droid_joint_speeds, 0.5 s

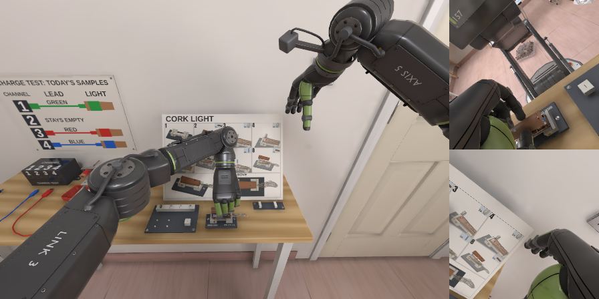R joints 111 38 -70 84 -104 98 -138, 550 -204 1109, 0 0 -100, 100 0 0, 96, tips 15 -12 123, 21 106 124, 4 106 125, -13 107 122, -28 104 102. L joints 92 -3 -97 42 126 -113 -130, 468 1 839, -4 -2 -100, 100 0 -4, 6, tips 18 -31 106, 18 -61 108, 7 -44 69, -10 -41 61, -22 -40 55. Torso joints 283. Base. Camera 113 -3 1275, 85 -2 -52, -2 -100 0

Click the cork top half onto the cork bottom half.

[0.00, 0.00, 0.00, 0.00, 0.00, 0.00, 0.00, 0.00, 0.000, 0.000, 0.000, 0.000, 0.000, 0.000, 0.000, 0.000, 0.000, 0.000, 0.000, 0.000, 0.000, 0.000, 0.000, -0.03, -0.01, 0.00, -0.04, 0.01, 0.00, 0.04, 0.97, 0.000, 0.000, 0.000, 0.000, 0.000, 0.000, 0.000, 0.000, 0.000, 0.000, 0.000, 0.000, 0.000, 0.000, 0.000, 0.000, 0.000, 0.000, 0.000]
